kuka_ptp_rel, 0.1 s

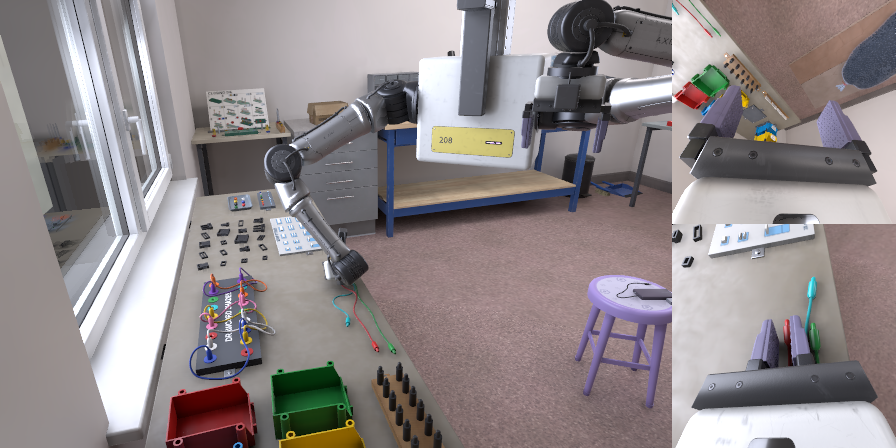R joints 67 37 -134 101 86 -96 29, 232 -346 22, -61 -66 -45, -73 68 0, 18. L joints 107 51 -83 117 109 -103 69, 430 221 482, 0 0 -100, 0 100 0, 94. Torso joints 356. Base. Camera 1225 250 634, -80 -47 -37, -49 87 -4

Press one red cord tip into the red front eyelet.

R: GRIP(1.3)
